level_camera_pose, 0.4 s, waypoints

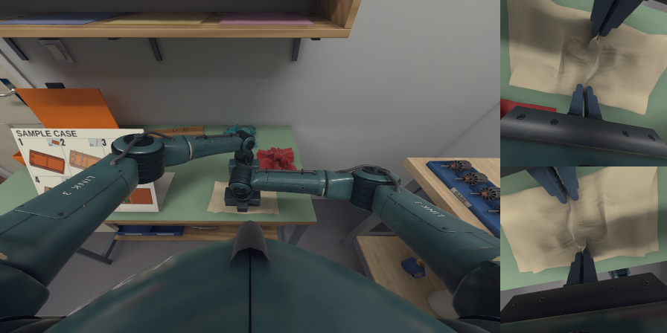R -24 557 299, -1 99 13, 100 1 -2, 3. L -22 560 402, -1 99 -14, -100 0 1, 5. Base. Head 0 48. Camera 575, 0 74 67, 100 0 0
R494639325499599513600501498003 L494640351499599486400500501005 B500500500 E500500

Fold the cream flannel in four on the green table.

R494639326500599513600501498022 L494640351499599486400499501007
